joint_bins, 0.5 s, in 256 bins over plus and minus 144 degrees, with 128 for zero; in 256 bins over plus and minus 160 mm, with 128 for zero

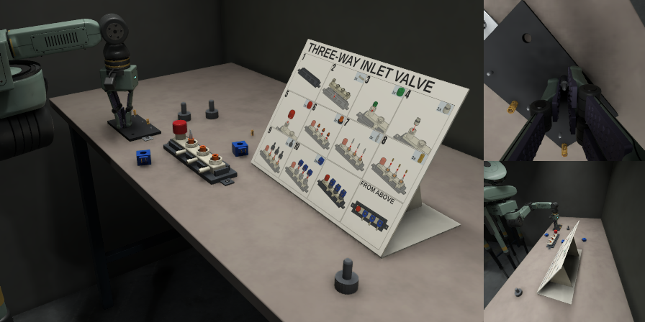R joints -101 98 82 115 79 94 116, 545 300 877, 0 0 -100, -76 65 0, 7. Torso joints 618. Base. Camera 84 -993 1391, 49 76 -44, 83 -55 -2

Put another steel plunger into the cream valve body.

128 129 127 128 127 129 128 0 128 128 128 128
